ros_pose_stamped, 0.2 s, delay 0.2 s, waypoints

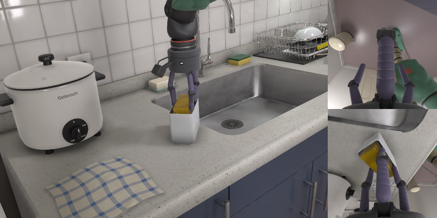R 425 -759 950, 0 0 -100, -100 9 0, 57. L 495 -9 1101, 0 0 -100, 0 -100 0, 102. Camera 342 41 1272, 17 -91 -39, -99 -15 -9
right_pose: {position: {x: 0.4254, y: -0.7586, z: 0.9497}, orientation: {x: 0.676, y: -0.737, z: 0.000, w: 0.001}}
right_gripper: {position: 0.0567}
left_pose: {position: {x: 0.4951, y: -0.0087, z: 1.1008}, orientation: {x: -1.000, y: 0.000, z: 0.001, w: 0.001}}
left_gripper: {position: 0.1020}

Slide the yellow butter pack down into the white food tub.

right_pose: {position: {x: 0.4254, y: -0.7582, z: 0.9494}, orientation: {x: 0.673, y: -0.739, z: -0.003, w: -0.001}}
right_gripper: {position: 0.0819}
left_pose: {position: {x: 0.4950, y: -0.0084, z: 1.1006}, orientation: {x: -1.000, y: 0.000, z: 0.001, w: 0.000}}
